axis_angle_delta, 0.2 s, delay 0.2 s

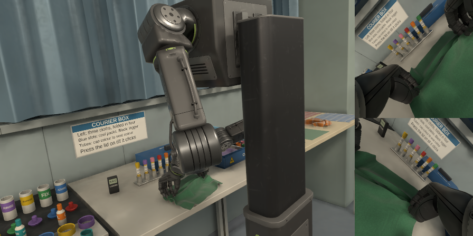R 276 -90 21, 3 0 -100, 100 0 3, 0, tips 15 37 101, 17 50 105, 3 49 104, -11 46 102, -23 47 92. L 256 91 17, 3 0 -100, -100 3 -3, 0, tips 14 -38 101, 17 -49 105, 3 -48 103, -11 -45 103, -23 -46 92. Base. Camera -464 632 473, 76 -63 -19, -65 -75 -10

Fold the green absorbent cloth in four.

right position: 0.3 0.0 3.8; rotation: -0.63 -0.77 -0.08 0.7; gripper: 0.0; thumb: 0.0 1.1 -0.5; index: 0.0 -1.1 -0.4; middle: 0.0 -0.4 -0.2; ring: 0.0 0.0 0.0; little: 0.0 0.0 0.0
left position: 1.0 0.0 3.9; rotation: 0.61 -0.78 0.16 0.4; thumb: 0.1 -1.2 -0.5; index: 0.0 1.1 -0.4; middle: 0.1 0.3 0.0; ring: 0.0 0.1 0.0; little: 0.0 0.1 0.0
base: 0.0 0.0 0.0
